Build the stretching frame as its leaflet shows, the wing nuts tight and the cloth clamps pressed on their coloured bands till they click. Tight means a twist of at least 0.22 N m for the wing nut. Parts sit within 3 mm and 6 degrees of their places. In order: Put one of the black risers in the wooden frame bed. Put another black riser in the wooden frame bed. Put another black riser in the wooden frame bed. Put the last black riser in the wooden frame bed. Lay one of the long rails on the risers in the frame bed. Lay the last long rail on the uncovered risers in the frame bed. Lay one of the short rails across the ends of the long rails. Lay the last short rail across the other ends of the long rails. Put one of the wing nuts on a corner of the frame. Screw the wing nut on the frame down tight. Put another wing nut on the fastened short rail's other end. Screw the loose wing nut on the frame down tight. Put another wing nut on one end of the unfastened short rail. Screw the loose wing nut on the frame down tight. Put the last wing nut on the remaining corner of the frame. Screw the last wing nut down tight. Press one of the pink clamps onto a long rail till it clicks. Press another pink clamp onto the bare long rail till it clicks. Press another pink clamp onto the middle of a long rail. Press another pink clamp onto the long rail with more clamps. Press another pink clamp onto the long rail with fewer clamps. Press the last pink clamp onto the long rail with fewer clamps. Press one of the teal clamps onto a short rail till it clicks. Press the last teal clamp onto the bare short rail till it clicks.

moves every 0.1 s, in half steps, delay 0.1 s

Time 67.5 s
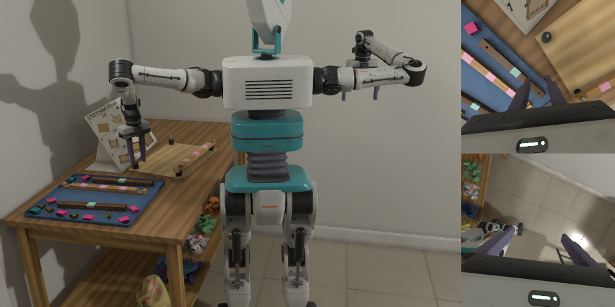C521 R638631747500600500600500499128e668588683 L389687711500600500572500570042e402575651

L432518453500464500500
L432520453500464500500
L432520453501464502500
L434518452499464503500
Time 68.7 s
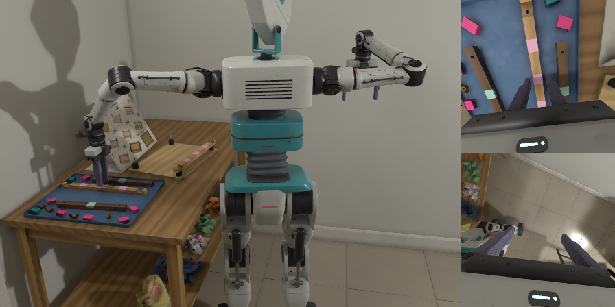C521 R638631747500600500600500499128e668588683 L359698689499600500523500597042e400580651

hold
L500500500
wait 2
L500518500
L501534502e494518509
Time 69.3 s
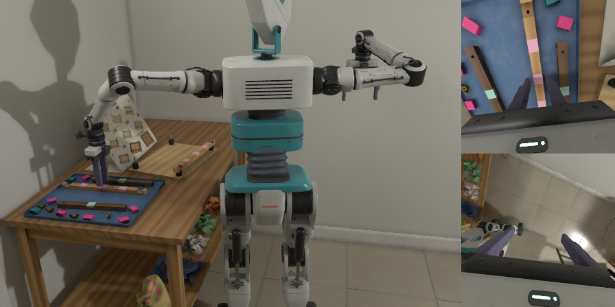C521 R638631747500600500600500499128e668588683 L359698689500600500523500597042e400581652

L501534502
L500526500
L500514500
hold
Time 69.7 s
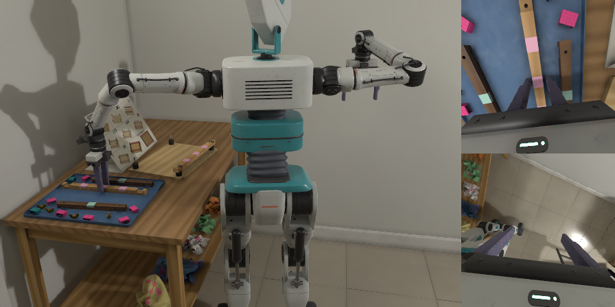C521 R638631747500600500600500499128e668589683 L359705689500600500523500597042e398584654

hold
L500500500
L500500500500500500460
L500500500500500500460
L500500500500500500460
hold
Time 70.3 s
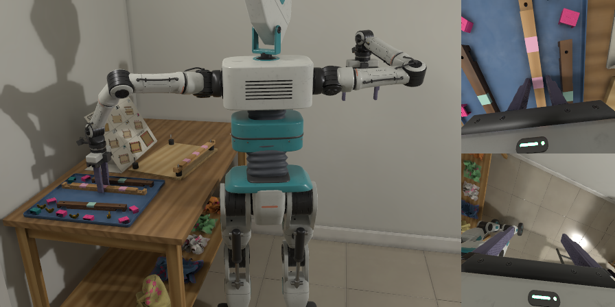C521 R638631747500600500600500499128e668589683 L359705689500600500523500597041e398584654

L500500500500500500469
hold
L500496500
L500480500
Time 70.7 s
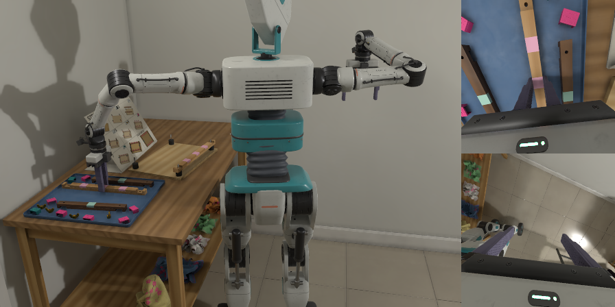C521 R638631747500600500600500499128e668589683 L359705689500600500523500597026e399584654

L504458500
L522444498500506500500
L547440499500512500500
L577456501500520500500
